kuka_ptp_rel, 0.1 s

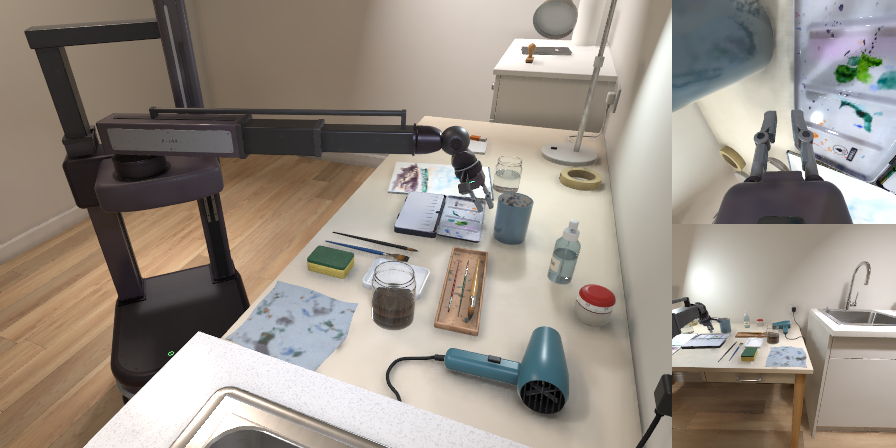R joints -61 183 217 -6 -62 103, 536 844 42, 32 37 -87, -56 -67 -49, 16. Torso joints 463. Camera 1394 127 623, -81 28 -51, 35 94 -3

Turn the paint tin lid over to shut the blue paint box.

; hold
